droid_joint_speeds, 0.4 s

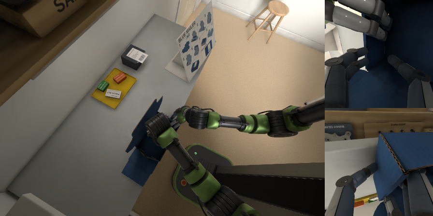R joints -23 -9 100 -33 -78 -60, 481 -95 824, 41 29 -86, -16 96 24, 6, tips 0 -10 144, 12 16 146, -12 12 147. L joints -24 14 81 -2 -92 -69, 523 -60 864, 3 -64 -77, 8 77 -63, 37, tips 0 26 146, 12 -30 147, -12 -27 147. Torso joints 696. Base. Camera 470 178 1617, 10 -38 -92, -89 -45 9

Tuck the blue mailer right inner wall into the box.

[0.00, 0.00, -0.02, 0.00, 0.01, 0.00, 1.00, 0.000, -0.006, 0.004, 0.000, 0.000, 0.000, 0.000, 0.006, 0.003, 0.17, -0.06, -0.12, 0.42, 0.30, -0.21, 0.81, 0.000, 0.000, 0.000, 0.000, 0.008, -0.004, 0.000, 0.005, -0.003, 0.000, 0.000, 0.000, 0.000]
